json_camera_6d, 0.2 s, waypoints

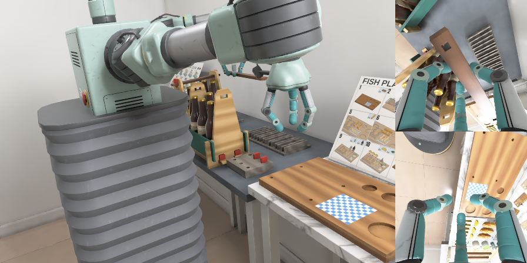R 214 -18 749, 16 92 37, 98 -19 5, 38, tips 0 -27 147, 23 13 146, -23 14 147. L 159 -258 1421, 11 94 31, 89 -24 39, 37, tips 0 26 151, 23 -14 147, -22 -15 147. Base. Camera 538, -11 -94 -31
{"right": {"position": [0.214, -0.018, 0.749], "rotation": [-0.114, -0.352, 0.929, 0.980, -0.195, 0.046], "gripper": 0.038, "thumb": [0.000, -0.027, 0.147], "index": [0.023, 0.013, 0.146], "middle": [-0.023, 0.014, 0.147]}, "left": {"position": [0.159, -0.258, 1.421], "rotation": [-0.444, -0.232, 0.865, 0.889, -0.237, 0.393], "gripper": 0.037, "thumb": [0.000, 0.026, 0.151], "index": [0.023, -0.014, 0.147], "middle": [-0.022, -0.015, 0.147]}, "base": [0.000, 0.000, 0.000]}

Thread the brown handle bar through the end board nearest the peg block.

{"right": {"position": [0.214, -0.017, 0.747], "rotation": [-0.113, -0.355, 0.928, 0.980, -0.195, 0.045], "gripper": 0.039, "thumb": [0.000, -0.027, 0.147], "index": [0.023, 0.014, 0.146], "middle": [-0.023, 0.013, 0.147]}, "left": {"position": [0.160, -0.259, 1.418], "rotation": [-0.444, -0.233, 0.865, 0.888, -0.242, 0.391], "gripper": 0.023, "thumb": [0.000, 0.010, 0.145], "index": [0.017, -0.002, 0.143], "middle": [-0.017, -0.003, 0.143]}, "base": [0.000, -0.001, 0.000]}
